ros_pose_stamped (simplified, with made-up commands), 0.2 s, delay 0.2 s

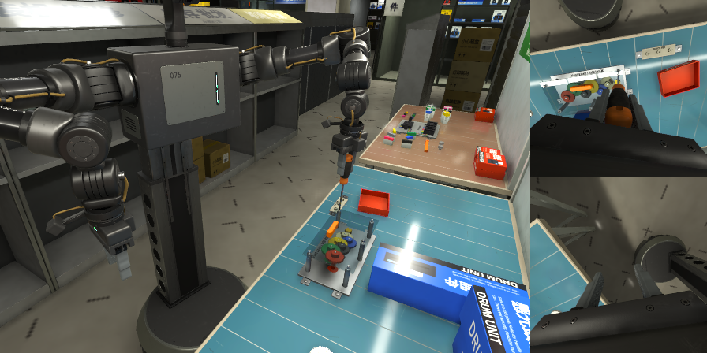R 391 -390 181, 0 0 -100, -100 0 0, 55. L 508 286 230, -1 0 -100, 12 99 0, 33. Base. Camera 977 -538 661, -63 63 -45, 70 71 2
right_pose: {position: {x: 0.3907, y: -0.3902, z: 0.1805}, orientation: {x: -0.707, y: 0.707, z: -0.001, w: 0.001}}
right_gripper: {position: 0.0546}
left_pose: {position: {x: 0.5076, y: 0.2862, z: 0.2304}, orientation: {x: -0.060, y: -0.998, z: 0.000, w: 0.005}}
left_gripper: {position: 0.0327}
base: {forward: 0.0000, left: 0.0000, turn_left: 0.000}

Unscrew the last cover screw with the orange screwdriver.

right_pose: {position: {x: 0.3910, y: -0.3903, z: 0.1806}, orientation: {x: -0.707, y: 0.707, z: -0.001, w: 0.001}}
left_pose: {position: {x: 0.5075, y: 0.2861, z: 0.2283}, orientation: {x: 0.415, y: -0.910, z: 0.002, w: 0.006}}
left_gripper: {position: 0.0013}
base: {forward: -0.0001, left: 0.0000, turn_left: 0.000}
